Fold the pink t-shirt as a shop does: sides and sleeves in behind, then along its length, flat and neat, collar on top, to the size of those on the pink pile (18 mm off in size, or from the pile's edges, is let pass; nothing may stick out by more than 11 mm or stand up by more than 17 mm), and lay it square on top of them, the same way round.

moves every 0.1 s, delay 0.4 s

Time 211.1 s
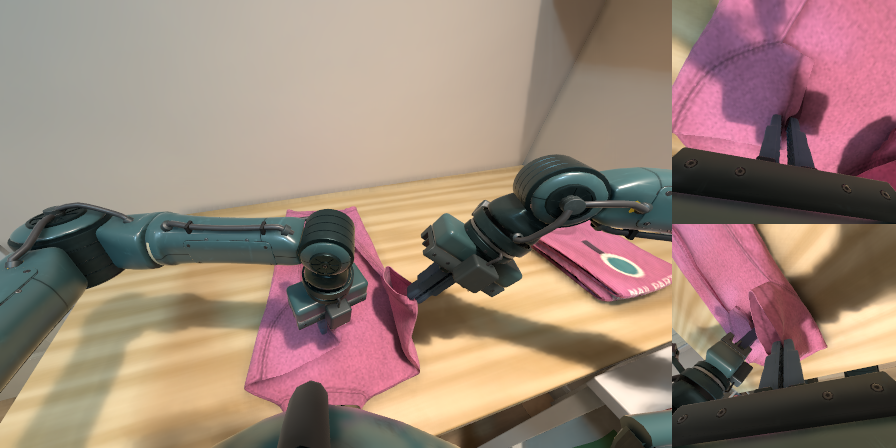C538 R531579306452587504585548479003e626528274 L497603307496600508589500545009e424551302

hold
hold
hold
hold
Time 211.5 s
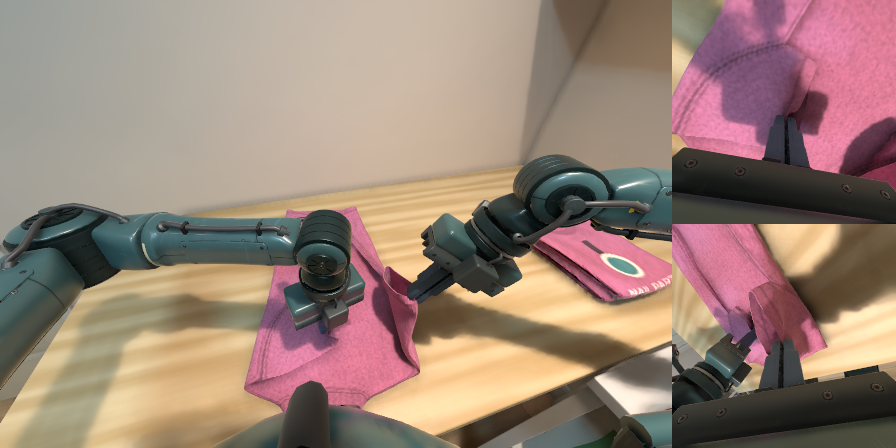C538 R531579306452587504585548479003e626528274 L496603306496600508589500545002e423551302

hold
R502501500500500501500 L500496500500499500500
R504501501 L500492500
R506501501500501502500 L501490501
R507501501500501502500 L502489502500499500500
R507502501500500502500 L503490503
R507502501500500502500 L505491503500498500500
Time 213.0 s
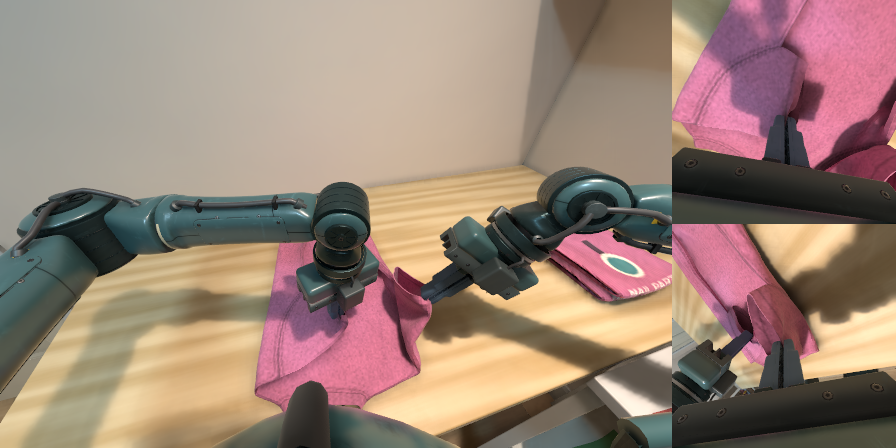C538 R537580307446584504582553478003e631533266 L501595310495600508587500550002e428547304

L503503501
L501501500
hold
hold
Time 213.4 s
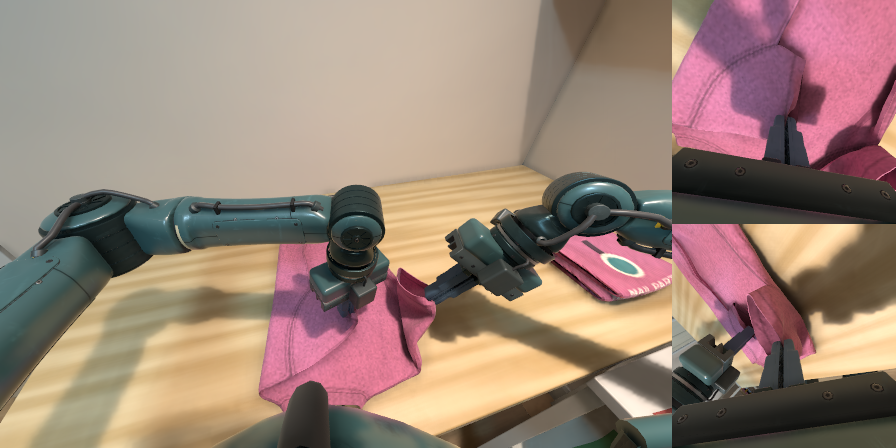C538 R539581308445583503581555478003e632535264 L505597311496600508586500552002e432548304

hold
hold
hold
hold
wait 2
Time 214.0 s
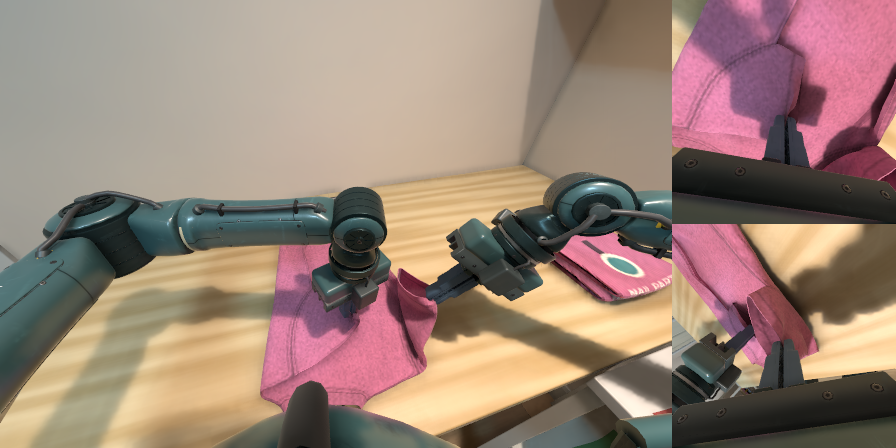C538 R539581308445583503581555478003e632535264 L505598311496600508586499551002e433548305

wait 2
L502501501
R500500500500500501500 L505502502499499501500
L507503502
L508503502
L507502502
L506502502
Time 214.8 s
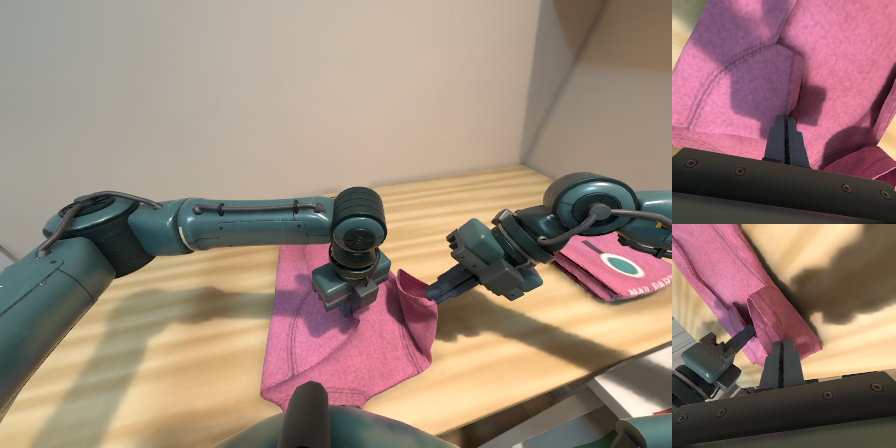C538 R539581308445583503581555478003e632535264 L506598312496600508586499551002e433548305

hold
hold
hold
hold
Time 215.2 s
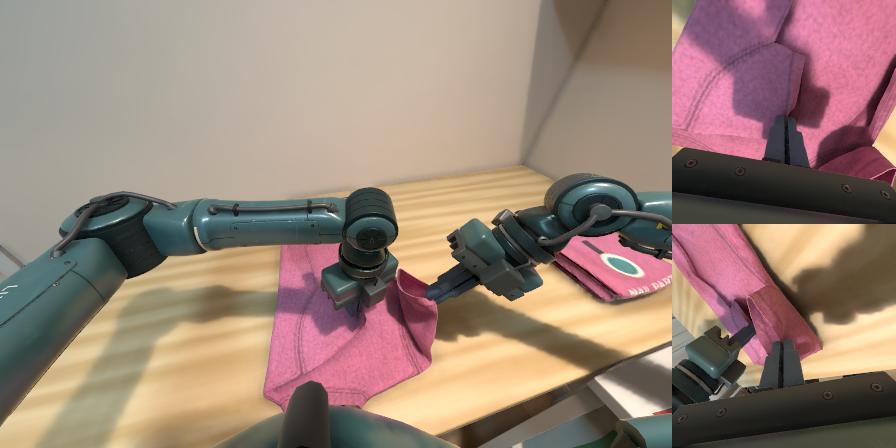C538 R539581308444583503580555478003e632535263 L509599313495600507585501552002e437549305

hold
L501500500500501500510
L501501501500501500512
L502502502
L504502502500500499507
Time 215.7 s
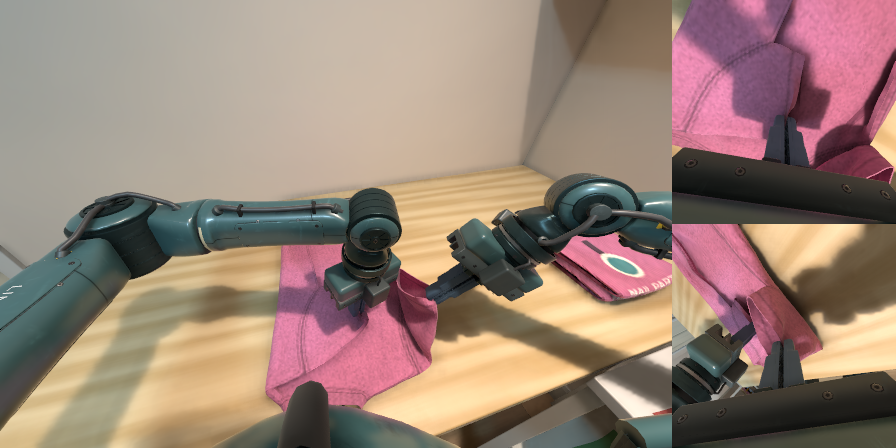C538 R539581308444583503580555478003e632535263 L509599313495600507585501552002e438549305

L508501504
L511500506
L510497510500501500500
L507491514501502501503
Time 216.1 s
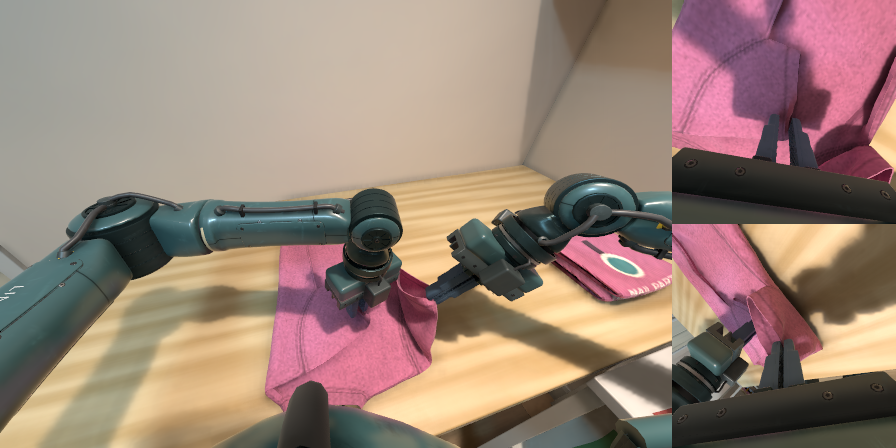C538 R539581308444583503580555478003e632535263 L510600313495600507586501551018e438549305

L502483517502504501500
L497477519503505501500
L494479521505506502500
L494485523507507502503
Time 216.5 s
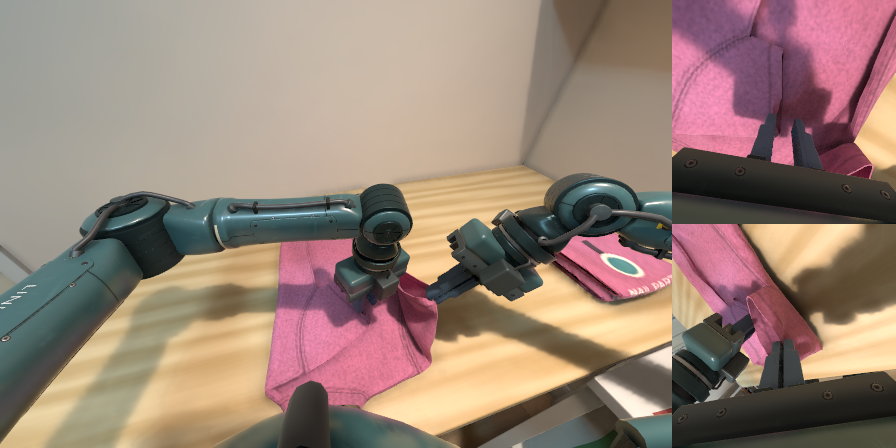C538 R539581308444583503580555478003e632535263 L514599317495600507586500551024e441549305

L494490526507507502500
L494491529508507502500
L494491530508508503500e499489500
L494491531508508503504e500488500
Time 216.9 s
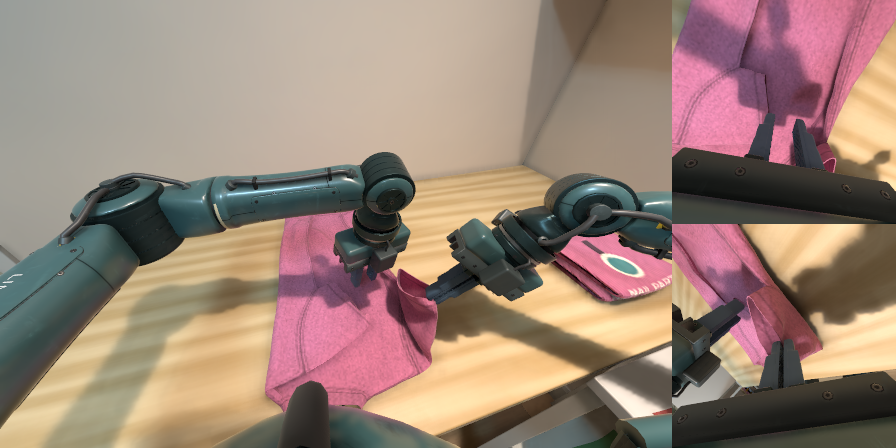C538 R539581308444583503580555478003e632535263 L513591324494599512589500545024e443543306

L495493532508508502500e500490500
L495495532508508502500
L496496532508508502500
L496498531507507502500
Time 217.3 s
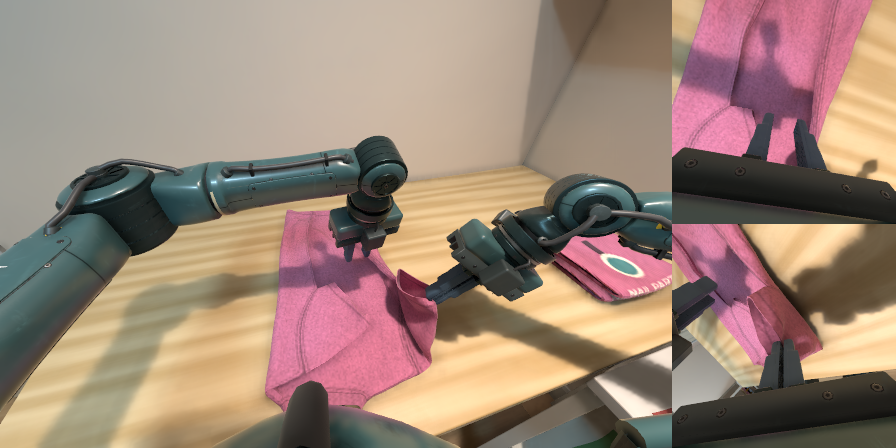C538 R539581308444583503580555478003e632535263 L510587337492597525594499533031e442540306

L497500531507506502500
L498501530507506501500
L498503530507506500500
L497505530506505500500
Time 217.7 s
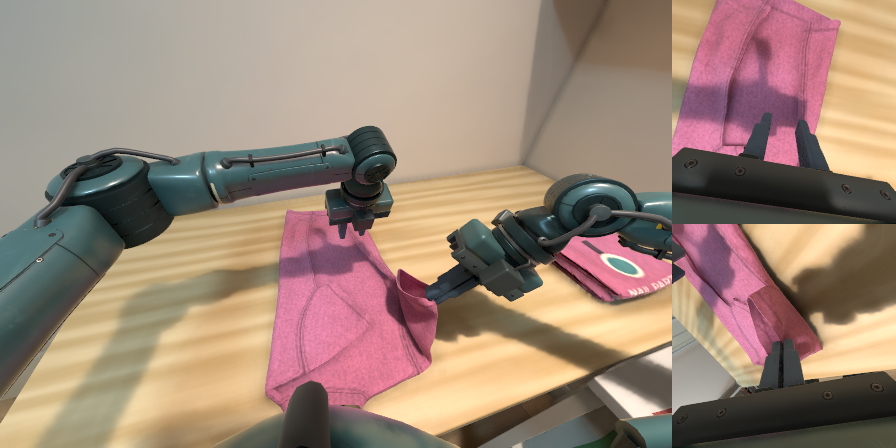C538 R539581308444583503580555478003e632535263 L508584351492593536598500522031e442536306

L498508530506505501500e505502500
L498509530506505501500
L498509529507505500500
L498511526506505500500
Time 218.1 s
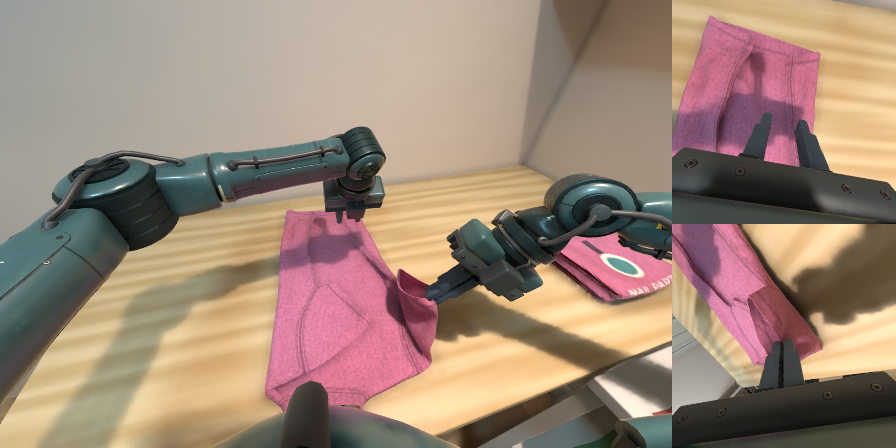C538 R539581308444583503580555478003e632535264 L507585364495589546599500513031e442537306

L498510523505505500500
L499511520505504500500
L499512516504502500500
L499512513503501500500
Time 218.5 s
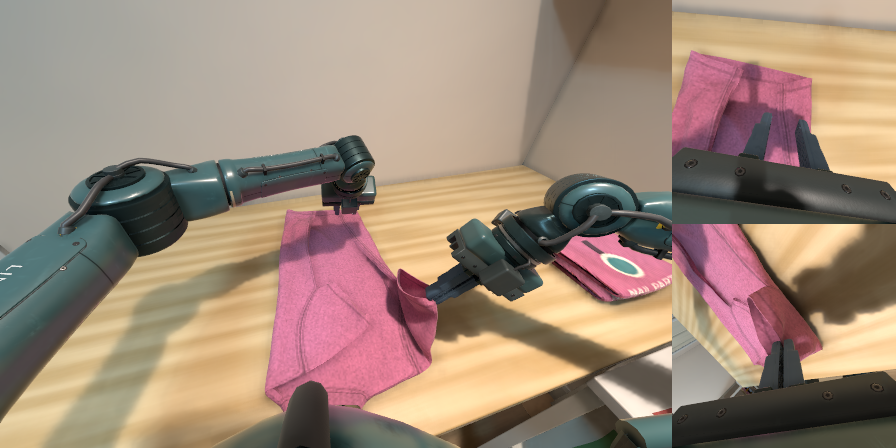C538 R539581308444583503580555478003e632535263 L505589377497585553600500505031e445539306

L499511510502501500500
L499510507
L500506504501500500500
hold
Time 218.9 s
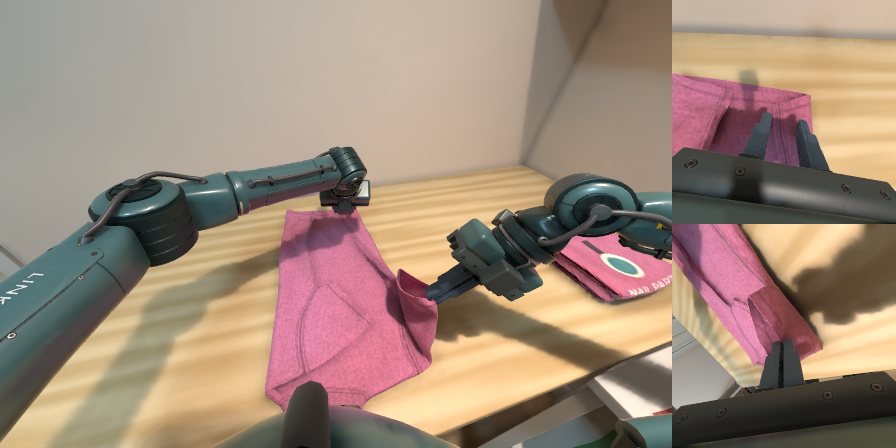C538 R539581308444583503580555478003e632535263 L505594385499581558600500501031e447543306

hold
hold
L499504500
L499508500501500499500
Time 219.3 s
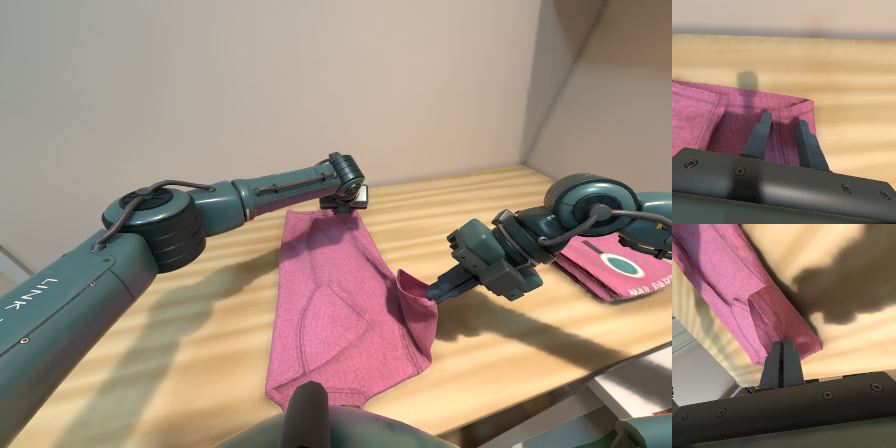C538 R539581308444583503580555478003e632535263 L505597388500580560600500500031e449546305

L499510500
L500508500
L500505500
L500503500500500500497
L501501500
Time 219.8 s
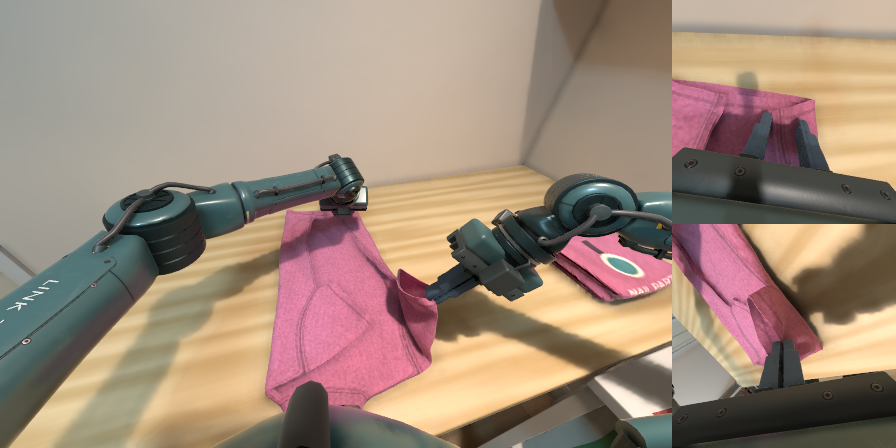C538 R539581308444583503580555478003e632535263 L504599388500580560600500500031e448547305

L502500500500500500495
L503500500
L503500500500500500494
hold
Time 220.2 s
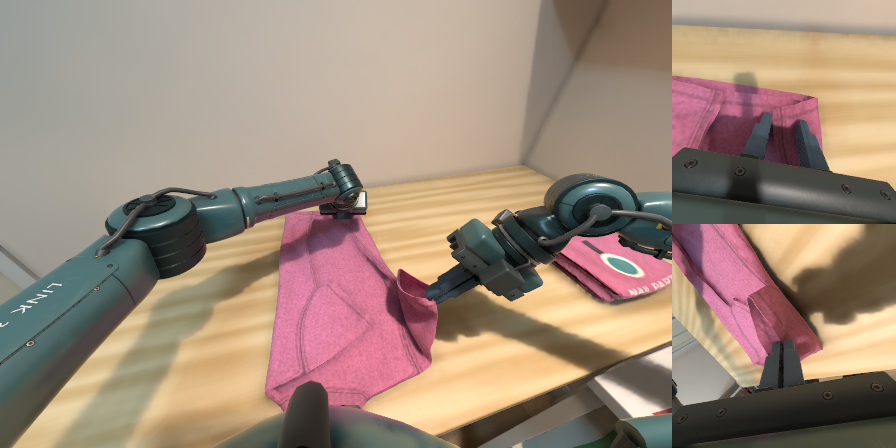C538 R539581308444583503580555478003e632535263 L504601388500580561600500500031e448548305

L502500500500500500496
L503500500
L503500500500500500496
L502500500
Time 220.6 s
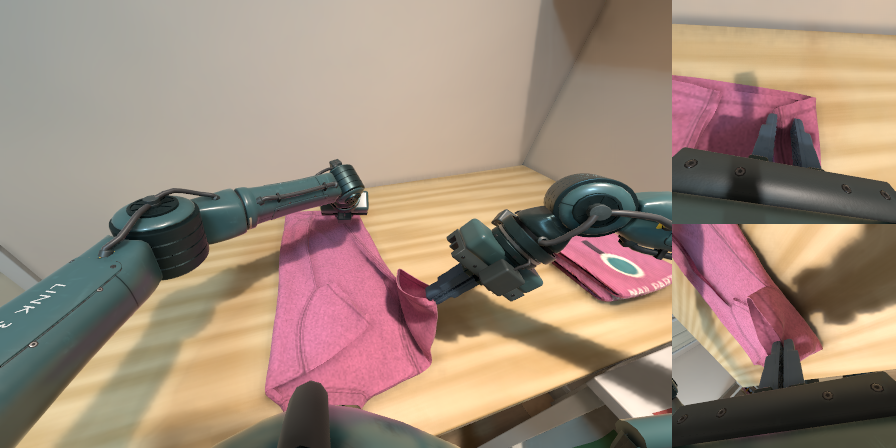C538 R539581308444583503580555478003e632535263 L505601388500580561600500500017e449549305

L502500500500500500497
L503500500
L503500500
L503500500
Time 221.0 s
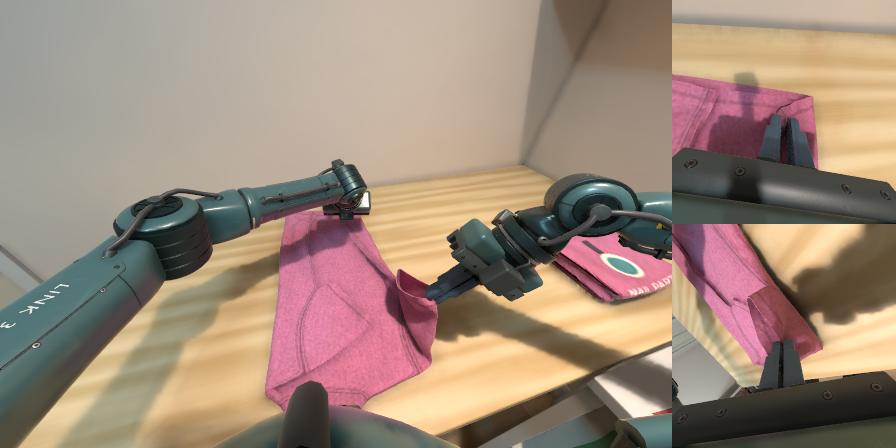C538 R539581308444583503580555478003e632535263 L506601388500580561600500500009e450549305

hold
L501500500
hold
hold
